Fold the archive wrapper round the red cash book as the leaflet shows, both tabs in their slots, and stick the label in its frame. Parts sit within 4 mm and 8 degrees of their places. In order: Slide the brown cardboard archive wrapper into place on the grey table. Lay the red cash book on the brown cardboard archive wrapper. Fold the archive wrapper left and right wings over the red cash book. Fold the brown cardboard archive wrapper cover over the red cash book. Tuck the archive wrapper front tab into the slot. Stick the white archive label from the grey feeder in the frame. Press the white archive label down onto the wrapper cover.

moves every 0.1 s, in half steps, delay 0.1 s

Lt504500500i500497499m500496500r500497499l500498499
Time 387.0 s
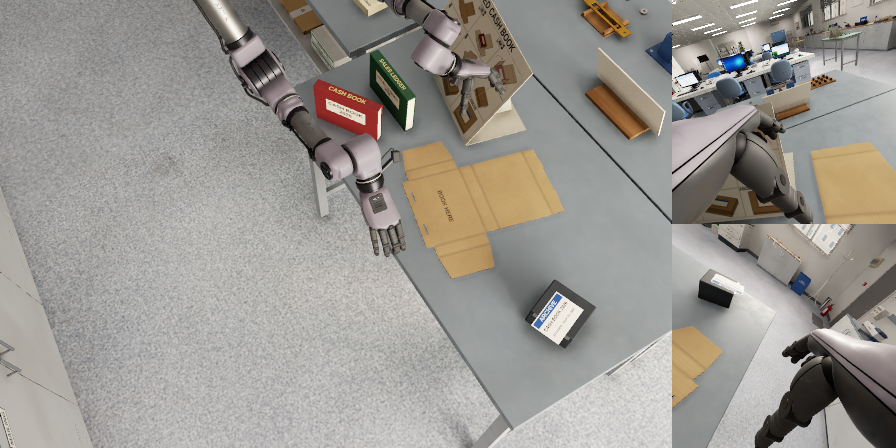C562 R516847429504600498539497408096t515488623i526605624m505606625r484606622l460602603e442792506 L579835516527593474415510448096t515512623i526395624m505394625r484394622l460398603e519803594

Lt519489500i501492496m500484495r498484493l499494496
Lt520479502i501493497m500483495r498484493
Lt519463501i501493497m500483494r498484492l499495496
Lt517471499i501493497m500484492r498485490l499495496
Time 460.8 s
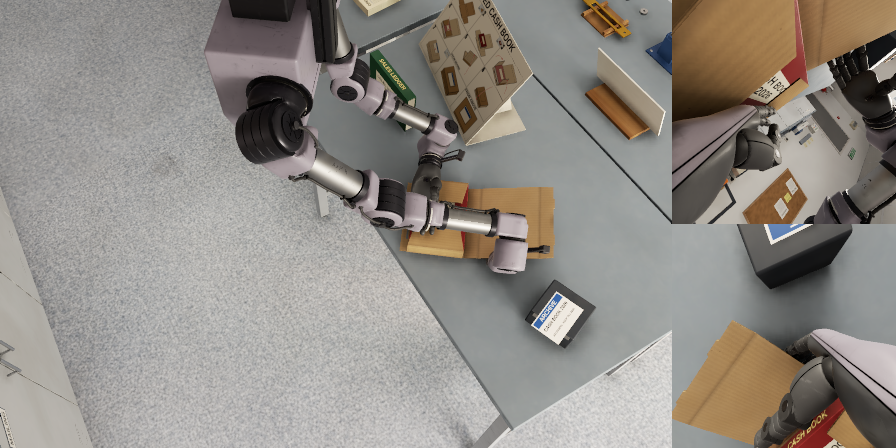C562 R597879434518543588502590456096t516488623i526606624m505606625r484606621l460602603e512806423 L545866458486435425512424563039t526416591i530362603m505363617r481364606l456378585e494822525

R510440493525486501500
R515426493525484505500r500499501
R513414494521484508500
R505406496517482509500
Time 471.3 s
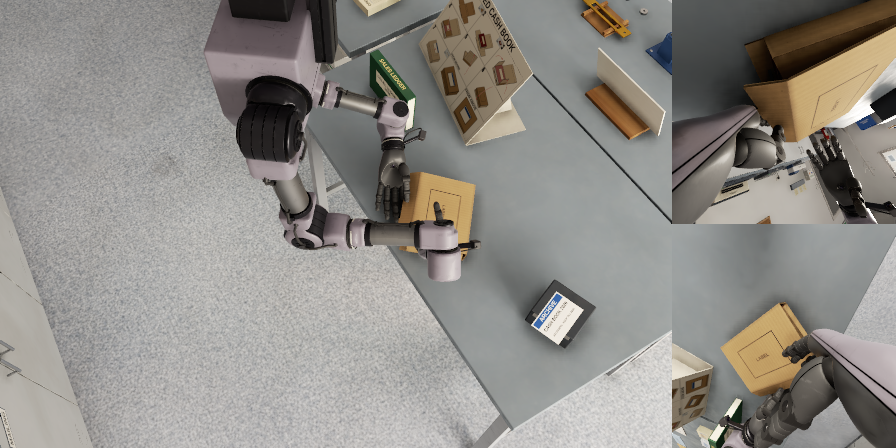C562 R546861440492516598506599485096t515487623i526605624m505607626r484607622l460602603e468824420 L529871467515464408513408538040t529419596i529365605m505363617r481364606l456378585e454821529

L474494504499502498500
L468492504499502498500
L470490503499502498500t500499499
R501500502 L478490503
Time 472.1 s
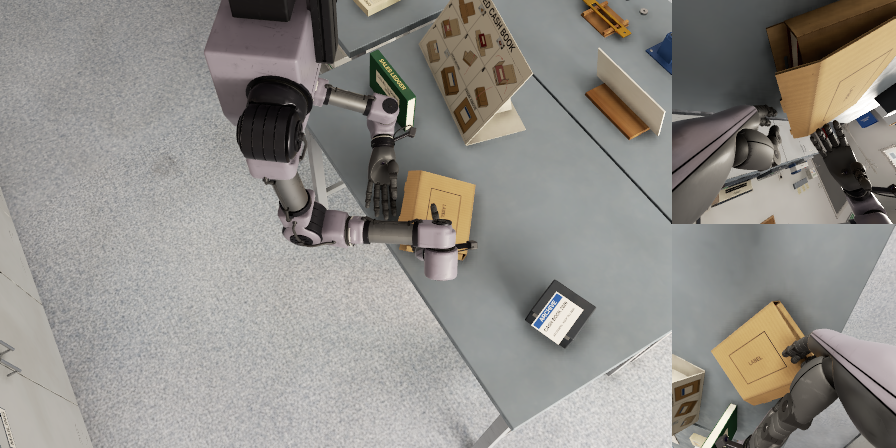C562 R545864441493518598505598482096t515487623i526605624m505606626r484605622l460602603e467824422 L522868468513463408511408538039t525417593i529365605m505363617r481364606l456378585e447819530

L494496502
R502500499 L487488504501498502500
R502506499498500501500r500503500 L489476504501498504500
R502516499499500502500 L496464501
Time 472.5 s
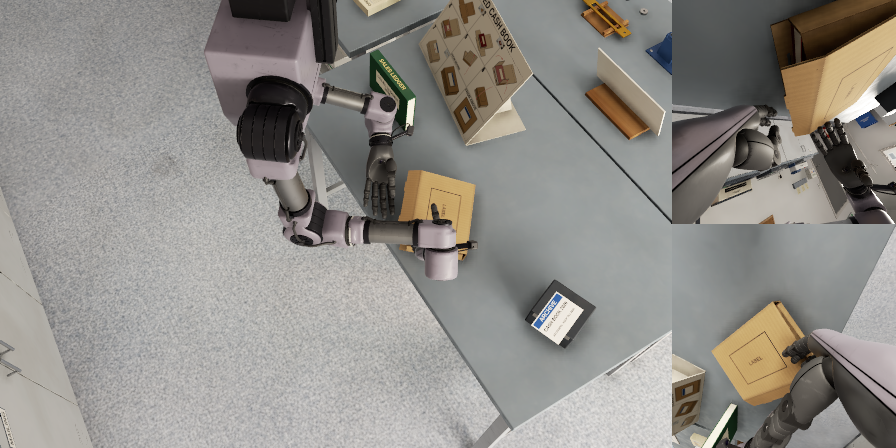C562 R545864441493518598505598482096t515487623i526605624m505606626r484605622l460602603e468824422 L520866468514464408512408538039t525417593i529365605m505363617r481364606l456378585e445818530

R502522501499500504500 L514468498
R502522501499500504500r500502499 L528486496
R502516501499500502500r500501499 L526498496
Rm500502499r500499500 L512500498
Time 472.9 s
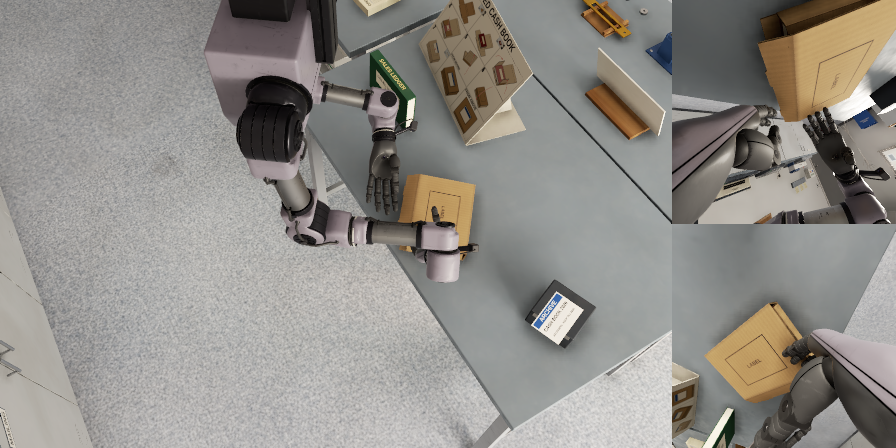C562 R546868441492519598502598481096t515487623i526605624m505604626r484608621l460602603e469824422 L524861468514464408513408538039t525417593i529365605m505363617r481364606l456378585e444818529

R498502501m500503499
hold
Rm500504499r500499500
L511502501500504500500
Rm500504499 L523504501500508500500
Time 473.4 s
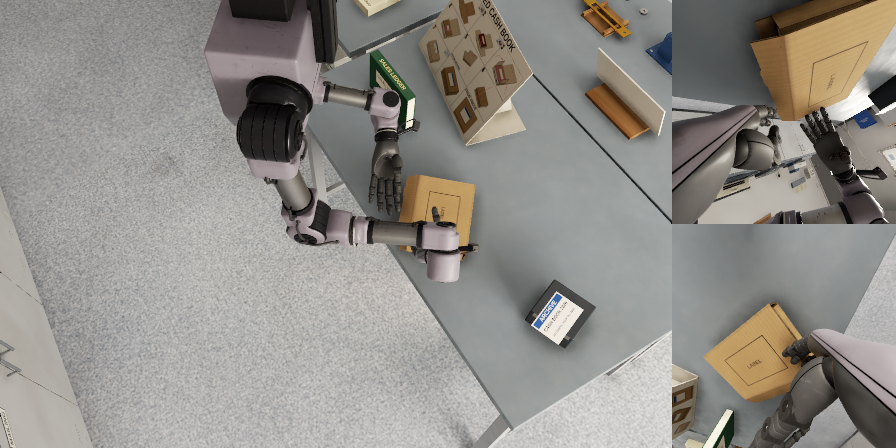C562 R546868441492519598502598481096t515487623i526605624m505604626r484607622l460602603e470824422 L524861468514464408513408538039t525417593i529365605m505363617r481364606l456378585e445818529

Rm500504499 L526512503
L515522502500504500500
Rm500504499 L504524501
L504522499
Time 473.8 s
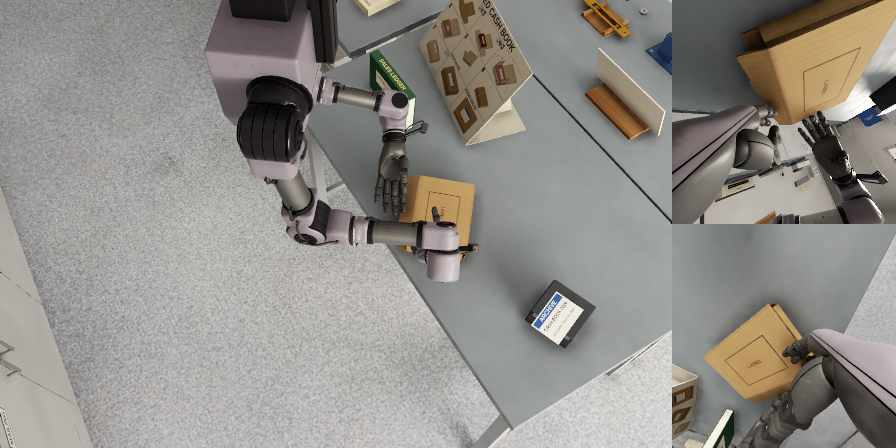C562 R546868441492519598502598481096t515487623i526605624m505606625r484606621l460602603e470824423 L528864468510464407514408538038t525417593i529365606m505363617r481364606l456378585e452820530

R510488497504508501500m500499500 L504518499
R524472495511522501500m500498501
R549474497513524500500
R578488503510516499500m500499500 L501502498
